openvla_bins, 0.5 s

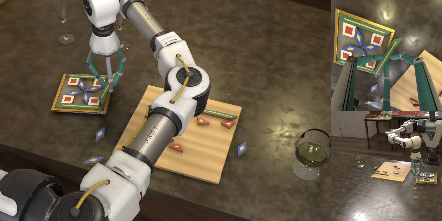R -171 -76 1391, 0 70 72, 96 21 -19, 21, tips 0 -17 200, 14 8 200, -15 8 199. Base. Camera 1820, 0 -70 -72

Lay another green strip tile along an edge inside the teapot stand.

123 131 132 128 110 109 9 128 128 128 128 128 128 128 128 128 128 128 128
